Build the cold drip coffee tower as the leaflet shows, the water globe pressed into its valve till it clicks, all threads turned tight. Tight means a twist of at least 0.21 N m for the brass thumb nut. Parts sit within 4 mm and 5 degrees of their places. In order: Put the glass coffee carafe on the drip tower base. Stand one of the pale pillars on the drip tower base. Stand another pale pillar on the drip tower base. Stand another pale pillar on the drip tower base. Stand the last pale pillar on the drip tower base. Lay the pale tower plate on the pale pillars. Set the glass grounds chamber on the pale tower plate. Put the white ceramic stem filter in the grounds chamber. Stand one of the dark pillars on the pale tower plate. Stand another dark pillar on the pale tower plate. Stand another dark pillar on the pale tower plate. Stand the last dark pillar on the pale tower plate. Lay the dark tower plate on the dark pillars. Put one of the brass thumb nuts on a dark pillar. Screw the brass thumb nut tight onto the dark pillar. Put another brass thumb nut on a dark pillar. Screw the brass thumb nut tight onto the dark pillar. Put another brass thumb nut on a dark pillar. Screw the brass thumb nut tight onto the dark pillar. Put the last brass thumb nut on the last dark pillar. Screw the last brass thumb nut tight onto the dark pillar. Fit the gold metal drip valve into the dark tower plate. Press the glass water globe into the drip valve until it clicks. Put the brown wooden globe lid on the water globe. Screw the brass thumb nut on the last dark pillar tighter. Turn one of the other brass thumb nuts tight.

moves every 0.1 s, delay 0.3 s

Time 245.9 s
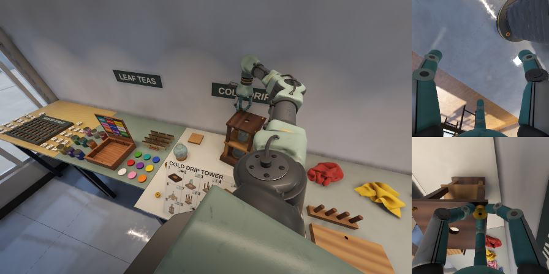C543 R554610422499600500593501536022t500481646i516510646m484509647e570556353 L412582122500600500555500583142t500582647i571459647m429459647e382526183 E443543

hold
hold
hold
hold
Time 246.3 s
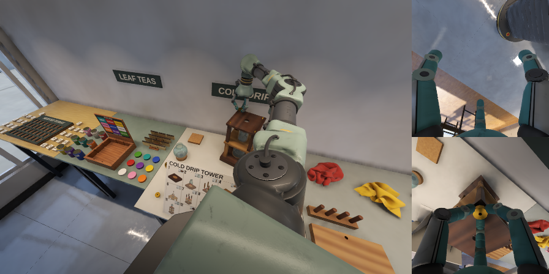C543 R554610422499600500597501474022t500481646i516510646m484509647e570556353 L412582122500600500555500583142t500582647i571459647m429459647e381526183 E443543

R501498498501499500500t500504499i494498498m505496498
R501498498501498500500t500500501i499500500m501500500
R501498498500497500500t500498500i501501500m499501500
R500499499500494500500t500498500i502501500m498501500
R500499499500475500500t500496499i503502499m497502499
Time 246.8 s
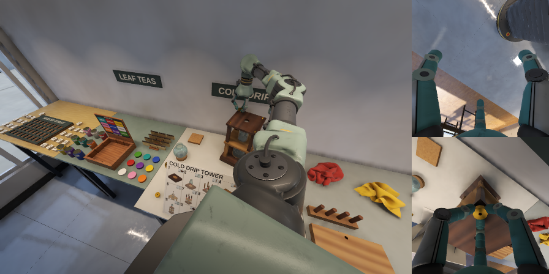C543 R554610422500600500596500471022t500480646i516510647m484509647e570556353 L412582122500600500555500583142t500582647i571459647m429459647e382526183 E443543

R500499499500453500500
R500498498500436500500t500499500i503502500m497502500
R500498498500428500500i503501500m497502500
R500498498500425500500t500500501m498501500
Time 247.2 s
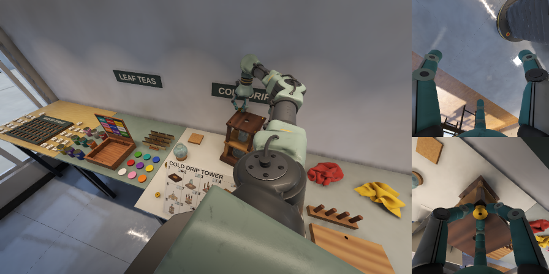C543 R554610422500600500598500480027t500477646i518511647m482511647e570556353 L412582122500600500555500583142t500582647i571459647m429459647e382526183 E443543

R501498498500424500500t500499500
R501498498500423500500
R500498498500423500500t500499500
R500499498500423500500
